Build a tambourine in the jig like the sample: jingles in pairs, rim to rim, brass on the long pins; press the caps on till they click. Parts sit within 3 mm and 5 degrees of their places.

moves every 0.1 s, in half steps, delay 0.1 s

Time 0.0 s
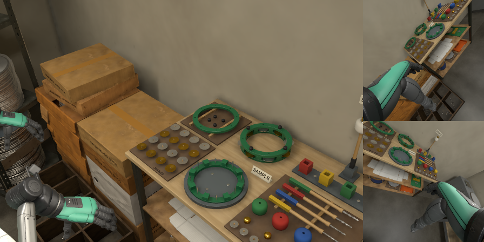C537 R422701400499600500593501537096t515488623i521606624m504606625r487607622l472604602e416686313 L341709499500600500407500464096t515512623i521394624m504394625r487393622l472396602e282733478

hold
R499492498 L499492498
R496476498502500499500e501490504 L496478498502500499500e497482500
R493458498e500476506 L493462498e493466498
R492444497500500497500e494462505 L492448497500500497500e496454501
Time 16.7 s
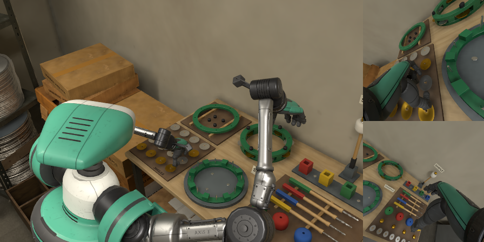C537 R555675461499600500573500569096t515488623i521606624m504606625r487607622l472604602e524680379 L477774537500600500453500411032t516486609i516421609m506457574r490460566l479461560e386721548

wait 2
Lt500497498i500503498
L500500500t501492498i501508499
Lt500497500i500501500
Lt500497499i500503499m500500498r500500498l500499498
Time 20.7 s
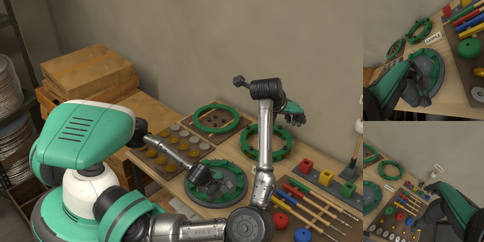C537 R555675461499600500572501569096t515488623i521606624m504606625r487607622l472604602e524680379 L509765482500600500454500411023t516480606i516427608m506456568r490459561l479460555e437718520

hold
L500502503
L500506506
L498512504
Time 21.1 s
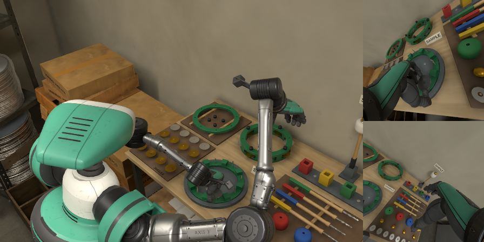C537 R555675461499600500573500569096t515488623i521606624m504606625r487607622l472604602e524680379 L509766482500600500454500411023t516480606i516427608m506456568r490459561l479460555e437719520

L498518501
L500522500
L500524500
L499526498
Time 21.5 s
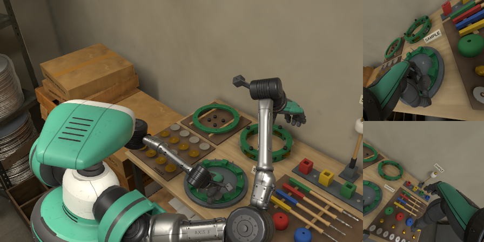C537 R555675461499600500573500569096t515488623i521606624m504606625r487607622l472604602e524680379 L509770482500600500454500411023t516480606i516427608m506456568r490459561l479460555e436720520

L498524501
L498514501
hold
hold
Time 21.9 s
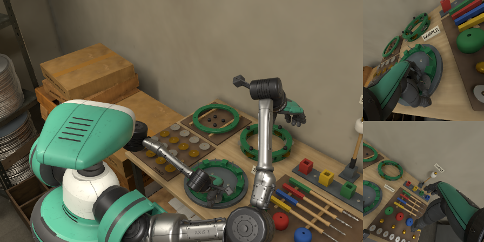C537 R555675461499600500573500569096t515488623i521606624m504606625r487607622l472604602e524680379 L509774483500600500454500411024t516480606i516427608m506456568r490459561l479460555e436722520

hold
Li500502499
Li500501500
Lt499501500i500499500
Lt498502501i500498500
Lt498503501i499497500
Lt500505503i499494501m500500502r500500501l500500501
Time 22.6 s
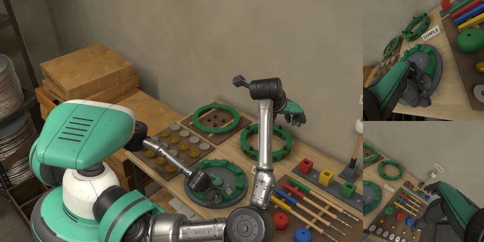C537 R555675461499600500572500569096t515488623i521606624m504606625r487607622l472604602e524680379 L509774482500600500454500411025t515481606i516426608m506456568r490459561l479460555e436723520

Lt501503501m500500504r500500502l500500502
Lt501502501m500500504l500501502
Lm500500503r500500502l500501502
Lm500500502r500500502l500500502
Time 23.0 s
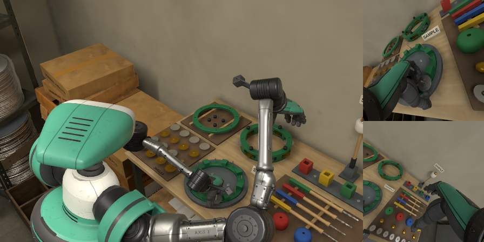C537 R555675461499600500572500569096t515488623i521606624m504606625r487607622l472604602e524680379 L509774482500600500454500411032t515485608i516421609m506456572r490459563l479461557e436723520

L500490500r500500502
L500470500m500500501r500500502
L490452513
L476442539r500501501e478466539
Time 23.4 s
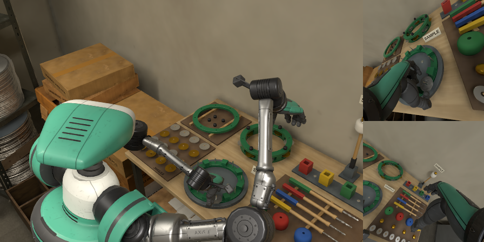C537 R555675461499600500572500569096t515488623i521606624m504606625r487607622l472604602e524680379 L509771482500600500454500411032t515485608i516421609m506456574r490459565l478461559e436722520

L459450566e458450562
L446470585e438456572
L439488594e421476570
L437498596e411492565
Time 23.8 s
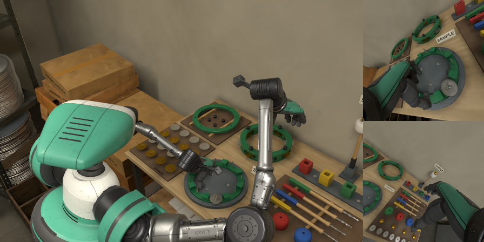C537 R555675461499600500572500569096t515488623i521606624m504606625r487607622l472604602e524680380 L502762494500600500454501411032t515485608i516421609m506456574r490460566l478461559e428714531

L437500596e407494558
L438500597501500502500e405492549
L437498599e399490542
L437498599e397490533
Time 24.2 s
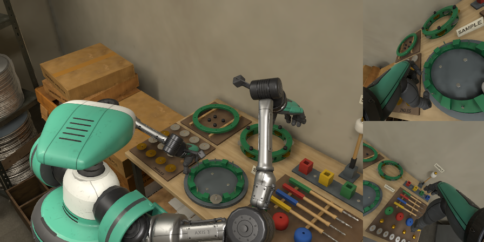C537 R555675461499600500572501569096t515488623i521606624m504606625r487607622l472604602e524680380 L487762517500600500453500412032t515485608i516421609m506456574r490460566l478461559e408712544

L435500597
L437504596
L440510593
L443520588
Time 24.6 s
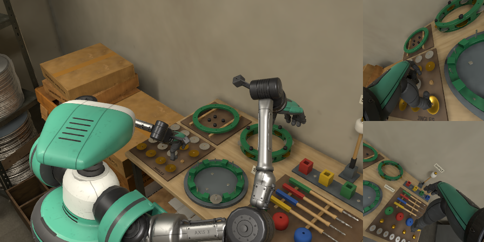C537 R555675461499600500572500569096t515488623i521606624m504606625r487607622l472604602e524680380 L474762537500600500453500411032t515485608i516421609m506456574r490460566l478461559e386711549

L455530570
L471536543
L487528519
hold
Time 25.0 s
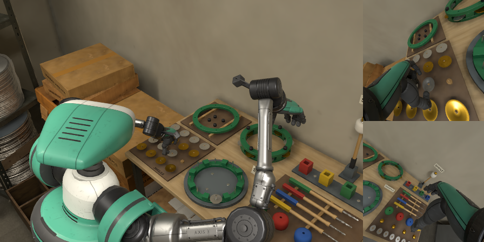C537 R555675461499600500573500569096t515488623i521606624m504606625r487607622l472604602e524680380 L466769549500600500453500412032t515485608i516421609m506456574r490460566l478461559e372712549

L500502500
hold
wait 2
L500510500
L500522500
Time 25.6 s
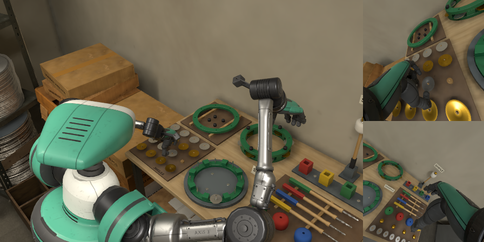C537 R555675461499600500572500569096t515488623i521606624m504606625r487607622l472604602e524680380 L466769550500600500454500411032t515485608i516421609m506456574r490460566l478461559e371712549

L502528499
L500526497
L499516498
hold
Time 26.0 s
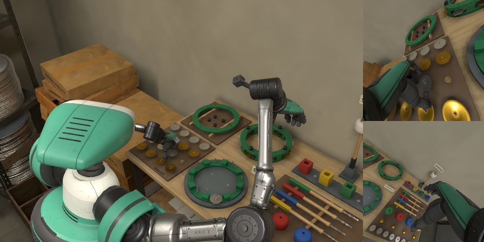C537 R555675461499600500572500569096t515488623i521606624m504606625r487607622l472604602e524680380 L466774550500600500454500411032t515485608i516421609m506456574r490460566l478461559e372714549

hold
L500498500
Lt501498498i501503499
Lt501492498i501505499
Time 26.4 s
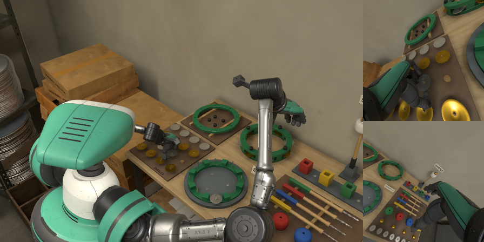C537 R555675461499600500572500569096t515488623i521606624m504606625r487607622l472604602e524680380 L466775549500600500454500411032t515485608i516421609m506456574r490460566l478461559e372715549

Lt501494498
Li500505500
Lt500498500i500505500
Lt500502500i500501499
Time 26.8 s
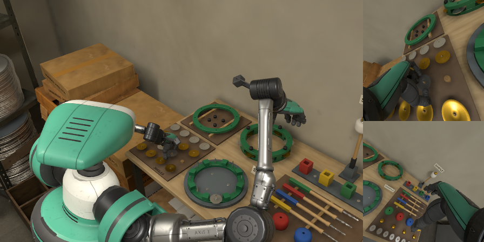C537 R555675461499600500572500569096t515488623i521606624m504606625r487607622l472604602e524680380 L466775549500600500454500411023t517479606i516426608m506456574r490460566l478461559e372714549

Lt500500499i500501499m500500498r500499498l501500499
Lt500499499m500500497r500500497l501500498
Lt500498500i500502500m500500497r500500497l501500497
Lm500500497r500500497
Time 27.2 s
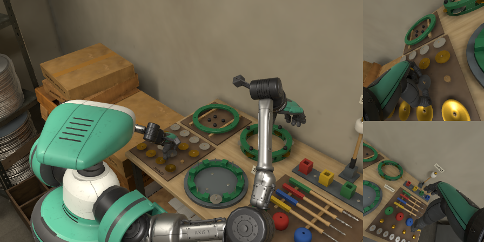C537 R555675461499600500572500569096t515488623i521606624m504606625r487607622l472604602e524680380 L466775549500600500454500411024t517480606i517427607m506456572r490460565l479461558e372714549

Lm500500497l500499498
Li500503499r500499498
Lt500498499
hold
hold
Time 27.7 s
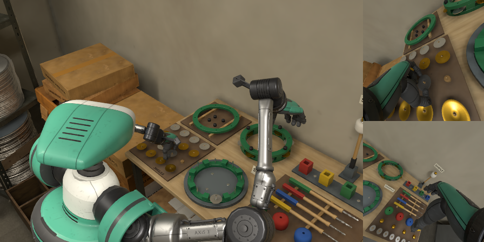C537 R555675461499600500573500569096t515488623i521606624m504606625r487607622l472604602e524680380 L466775549500600500454500411023t517480606i516427607m506456568r490459561l479460555e372714549

hold
L500502500
hold
hold
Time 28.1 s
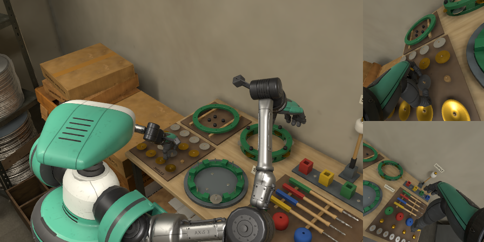C537 R555675461499600500573500569096t515488623i521606624m504606625r487607622l472604602e524680380 L466775549500600500454500411023t517480606i517427607m506456568r490459561l479460555e372714549

L500500500
L500496500
L500484500
L503470497
L515452493
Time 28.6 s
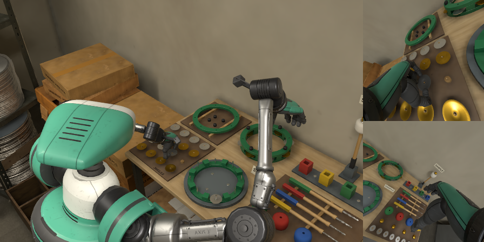C537 R555675461499600500573501569096t515488623i521606624m504606625r487607622l472604602e524680380 L466774549500600500454500411023t517480606i516427607m506456568r490459561l479460555e372714549

L534442487
L560450478e566484504
L583470468e592490500
L595486464e604498493
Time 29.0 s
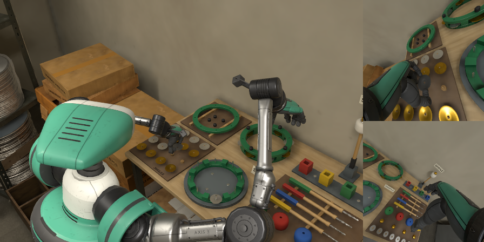C537 R555675461499600500572500569096t515488623i521606624m504606625r487607622l472604602e524680380 L475763546500600500454500411023t517480606i516427607m506456568r490459561l479460555e379712549

L598496461e605506484
L598498461e603506476
L597500462e599504468
L591504465e591504465
